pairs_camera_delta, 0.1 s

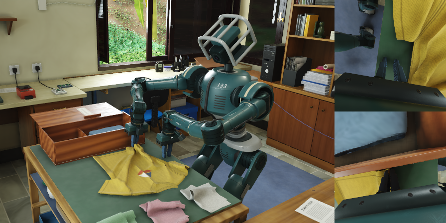R -170 169 1721, -16 90 41, 81 -12 57, 4. L -4 216 1664, -9 92 39, -82 16 -55, 19. Base. Camera 764, 3 -95 -32

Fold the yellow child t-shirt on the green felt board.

R: position x=-5 y=+0 z=-3 rotation rx=+0.4 ry=+0.2 rz=-0.7 grip=-4 | L: position x=-1 y=+11 z=+3 rotation rx=+0.2 ry=-0.2 rz=+0.1 grip=-1 | base forward=+0 left=+0 turn_left=+0.0
